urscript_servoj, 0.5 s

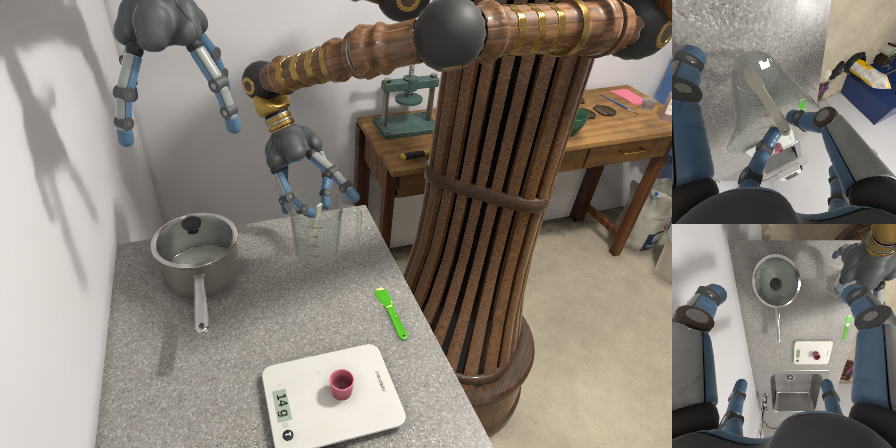R joints 57 108 -80 91 -72 99 127, 699 -363 427, 0 0 -100, 0 100 0, 195, tips 0 -110 179, 109 0 179, 0 109 179, -109 0 179. L joints -29 99 -118 75 103 -99 84, 484 -240 137, 14 54 -83, -97 26 0, 19, tips 0 18 180, 130 0 169, 0 -21 180, -130 0 169. Torso joints 420. Camera 1223 228 783, -68 -39 -62, -50 87 0
servoj([0.9890, 1.8879, -1.3953, 1.5846, -1.2504, 1.7328, 2.2204]) # right
rq_move(0) # right
set_thumb([0.000, -0.110, 0.179]) # right
set_index([0.109, 0.000, 0.179]) # right
set_middle([0.000, 0.109, 0.179]) # right
set_ring([-0.109, 0.000, 0.179]) # right
servoj([-0.5026, 1.7199, -2.0629, 1.3109, 1.7950, -1.7327, 1.4581]) # left
rq_move(230) # left
set_thumb([0.000, 0.018, 0.180]) # left
set_index([0.130, 0.000, 0.169]) # left
set_middle([0.000, -0.021, 0.180]) # left
set_ring([-0.130, 0.000, 0.169]) # left
set_torso([0.420])

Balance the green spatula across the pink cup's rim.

rq_move(222) # left
set_thumb([0.000, 0.022, 0.179]) # left
set_index([0.142, 0.000, 0.160]) # left
set_middle([0.000, -0.022, 0.179]) # left
set_ring([-0.144, 0.000, 0.159]) # left
